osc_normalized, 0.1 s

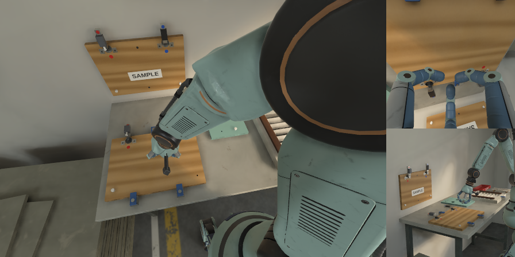R 336 267 112, 27 21 -94, 50 80 32, 21, tips 0 -21 132, 15 9 132, -15 9 132. Base. Camera 41 197 679, 55 -10 -83, -17 -98 0

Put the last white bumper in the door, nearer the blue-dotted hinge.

[0.039, -0.144, 0.001, -0.022, -0.008, -0.020, 0.68, 0.000, 0.000, 0.000, 0.000, 0.000, 0.000, 0.000, 0.000, 0.000, 0.000, 0.000, 0.000]
